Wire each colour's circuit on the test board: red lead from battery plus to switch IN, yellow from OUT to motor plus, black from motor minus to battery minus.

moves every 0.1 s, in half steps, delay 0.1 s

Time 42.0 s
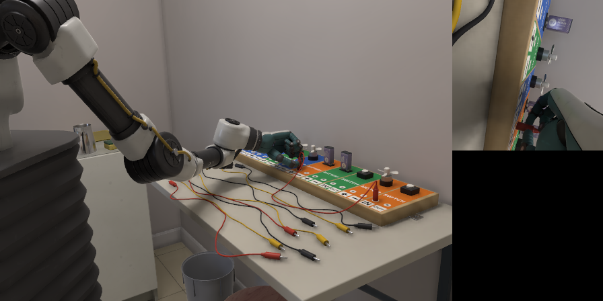C516 R550587512574547452557493582000t515536606i519556608m507545563r490543556l478542551e462557447

R498520500
R500498500500500500500
R500496500500500502500
hold
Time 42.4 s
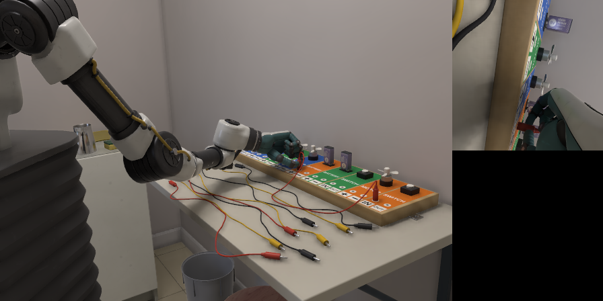C516 R550587512574548452557494582000t515536606i519556608m507545563r490543556l478542551e462557447

R498498500
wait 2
R498496500t504516491i503485490
R496492499t501506497i501494497
R487482506502502500500t500499500i500501500
R477468512504504503500t500497501i500503500
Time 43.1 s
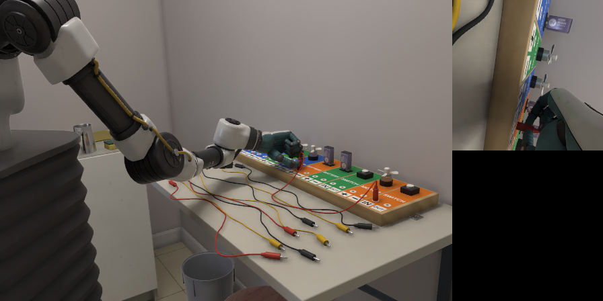C516 R550586512573548452557494582000t516536606i519556609m507545563r490543556l478542551e461557447

R470452517513508507500t500495501i500505500
R468444516522512510500t500492501i499509499m500499505r500499504l500500502
R464446520534518515500t501495500m500499506l501498505
R456454526541524518500m500500506r500497505l501499503
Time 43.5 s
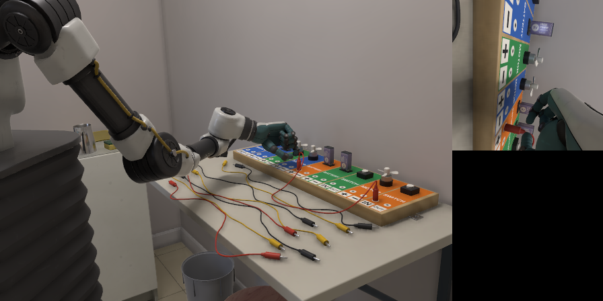C516 R545579515568556453562489577010t516529607i518564608m507544566r490542558l478542552e460557449

R443472534549528522500t501500499i499501500m500500506r500498504l501498505
R431486542550530524500t501500499m500500505r500498503
R424496546552530524500r500500502l500499504
R422500548552528524500r500500502
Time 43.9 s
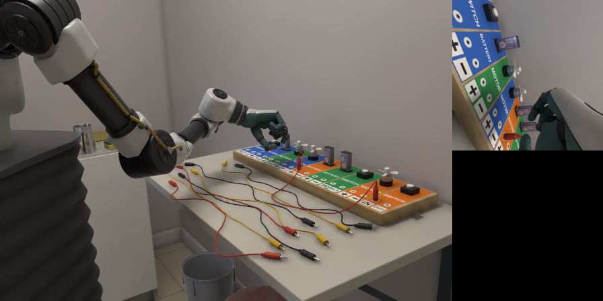C516 R533575523550579464578477559012t517528606i517566608m507544573r490539563l479539558e454556456

R420504548552528524500
R420506548552528524500m500500501r500500502
R422510548552530524500l501500500
R424516546552530524500
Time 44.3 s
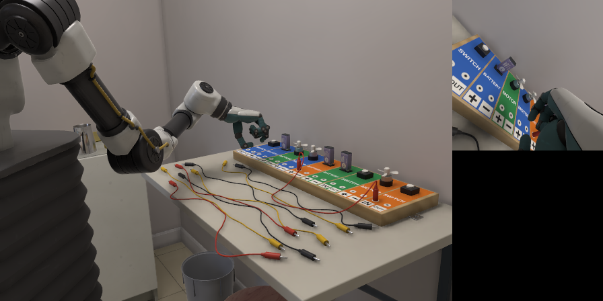C516 R518577533532594487590474534012t517528606i517566608m507544574r490540566l478539559e446556460

R424524545552530524500
R427534543552528524500
R434540538552528524500
R445542532552528524500
